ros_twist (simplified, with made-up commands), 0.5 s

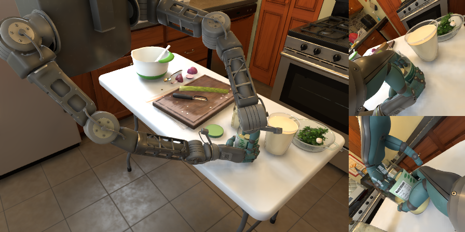R 570 231 830, 13 98 -13, 99 -13 -1, 72, tips 15 3 124, 21 90 125, 4 91 125, -12 93 122. L 592 196 869, 2 4 -100, 34 -94 -3, 76, tips 15 -1 124, 21 -92 125, 4 -92 125, -12 -92 121. Base. Camera 785 -535 1517, -48 64 -60, 80 60 0

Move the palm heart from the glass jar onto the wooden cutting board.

right_twist: {linear: {x: 0.000, y: 0.000, z: 0.000}, angular: {x: 0.00, y: 0.00, z: 0.00}}
right_gripper: {position: 0.057}
right_thumb: {thumb_x: 0.000, thumb_y: 0.000, thumb_z: 0.000}
right_index: {index_x: 0.000, index_y: 0.000, index_z: 0.000}
right_middle: {middle_x: 0.000, middle_y: 0.000, middle_z: 0.000}
right_ring: {ring_x: 0.000, ring_y: 0.000, ring_z: 0.000}
left_twist: {linear: {x: 0.000, y: 0.000, z: 0.000}, angular: {x: 0.00, y: 0.00, z: 0.00}}
left_gripper: {position: 0.059}
left_thumb: {thumb_x: 0.002, thumb_y: -0.007, thumb_z: -0.001}
left_index: {index_x: 0.004, index_y: 0.026, index_z: 0.002}
left_middle: {middle_x: 0.000, middle_y: 0.029, middle_z: 0.000}
left_ring: {ring_x: -0.001, ring_y: 0.024, ring_z: 0.001}
cmd_vel: {linear: {x: 0.000, y: 0.000}, angular: {z: 0.000}}
